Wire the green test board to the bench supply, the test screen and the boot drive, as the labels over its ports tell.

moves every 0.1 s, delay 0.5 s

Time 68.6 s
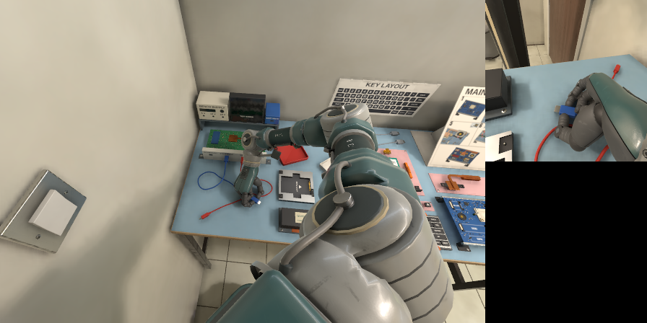C556 R513682330534587464434495425005t519532605i518560606m507544569r490540561l479540555e559589332 E458555

R499493499m500501499r500501499l500501499
R500497499
hold
Rr499501499
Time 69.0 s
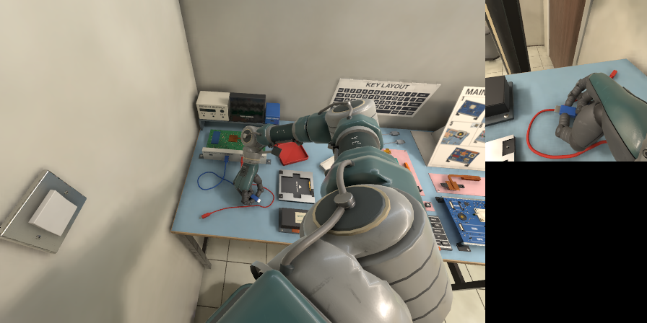C556 R513677330534587464434495425004t518533606i518560607m506544565r490541558l479541552e561586332 E458555

R500499499500499500500
R500498501500497500500
R501497504500494500500
R502494510500489500500
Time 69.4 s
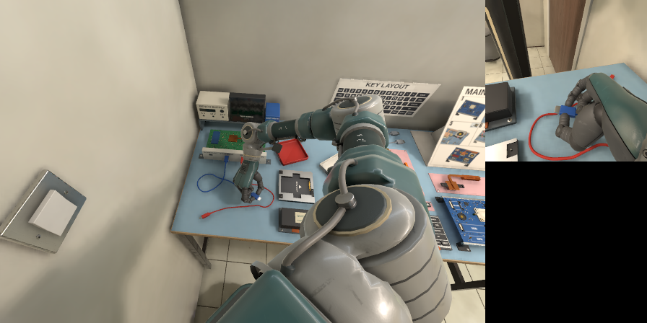C556 R513674330534587464434495425005t518533606i518560607m506545563r490542557l478542551e563584332 E458555

R504491514500485500500
R504490516500483499500
R505491517500482499500
R504491517500481499500
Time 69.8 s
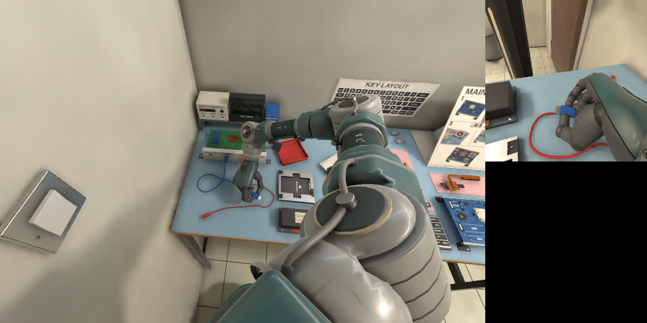C556 R513673331536587465437495422005t518533606i518560607m506545563r490543556l478542551e562585333 E458555

R505491517500481499500
R505492517500481499500
R505492517500482499500
R505492517500482499500
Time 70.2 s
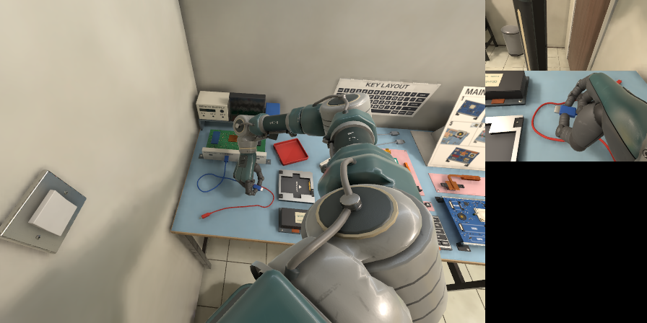C556 R515670338543586473454495411005t518533606i518560607m506545563r490543556l478542551e557585334 E458555

R505493517500481499500
R505493517501481500500
R505493517501481500500
R506494516501481499500
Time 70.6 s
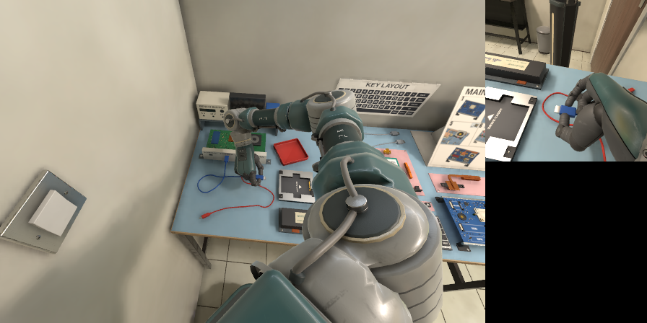C556 R517667346549586485480495402005t518533606i518560607m506545563r490543556l478542551e550585337 E458555

R505494516500481499500
R505494517500482499500
R506494517501482499500
R506495517501481499500
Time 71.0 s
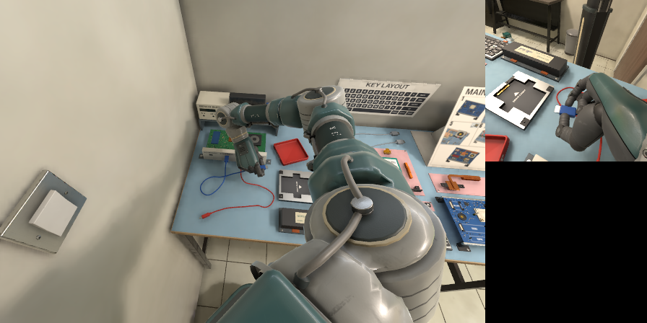C556 R520664355551586499507495400005t518533606i518560607m506545563r490543556l478542551e545583338 E458555

R506496517501481500500
R505496517501482500500
R506496516501482499500
R506496517501481499500
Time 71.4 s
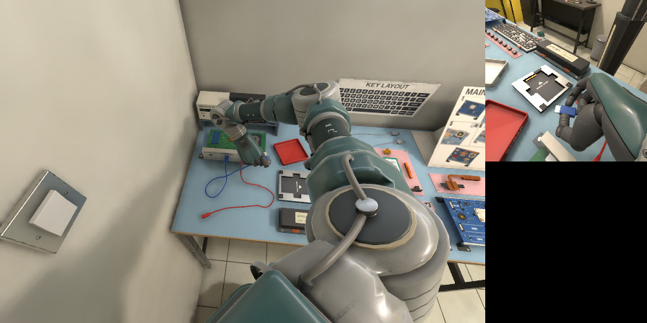C556 R522661363551585513534494406005t518533606i518560607m506545563r490543556l478542551e542582339 E458555

R506497517501481500500
R506498517501482500500
R506498517501482500500
R506498517501481500500
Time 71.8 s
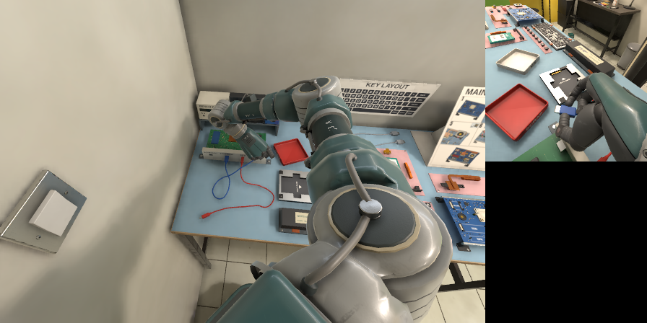C556 R524660372545585527558495419005t518533606i518560607m506545563r490543556l478542551e542579340 E458555

R506498517501481499500
R506498518501482499500
R506499518501482500500
R506500518501483500500
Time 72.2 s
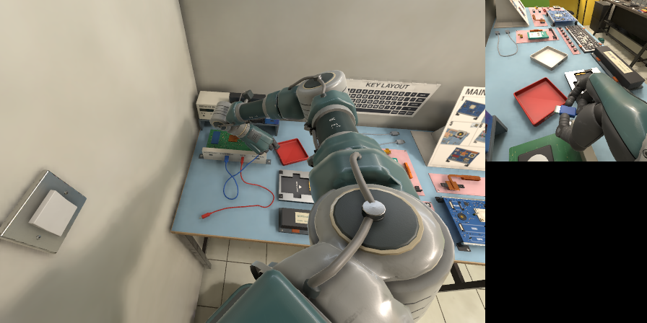C556 R526659380537584539578495438005t518533606i518560607m506545563r490543556l478542551e544577341 E458555

R506501519501486500500
R504503520501490500500
R503505520501494500500
R502504514
